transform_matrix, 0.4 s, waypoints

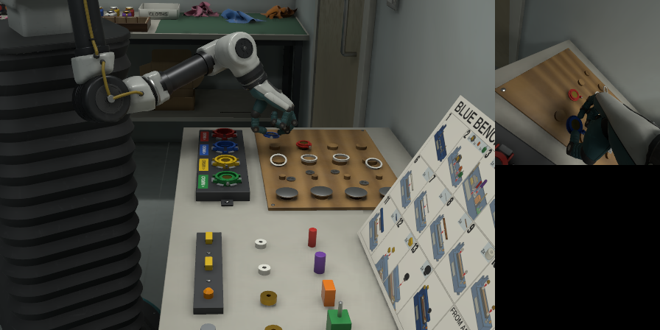R 382 -344 42, -11 -2 -99, 90 -43 -9, 13, tips 18 27 107, 18 66 108, 6 43 68, -10 41 61, -22 40 55. Base. Camera -411 -1452 551, 50 77 -39, 84 -54 2
matrix: 0.429 0.897 -0.106 0.382 0.901 -0.433 -0.018 -0.344 -0.062 -0.088 -0.994 0.042; gripper: 0.013; thumb: 0.018 0.027 0.107; index: 0.018 0.066 0.108; middle: 0.006 0.043 0.068; ring: -0.010 0.041 0.061; little: -0.022 0.040 0.055
base: 0.000 0.000 0.000

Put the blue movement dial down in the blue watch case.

matrix: 0.302 0.941 -0.150 0.297 0.951 -0.309 -0.025 -0.308 -0.070 -0.135 -0.988 0.041; gripper: 0.010; thumb: 0.018 0.028 0.105; index: 0.018 0.064 0.107; middle: 0.006 0.043 0.069; little: -0.021 0.040 0.055
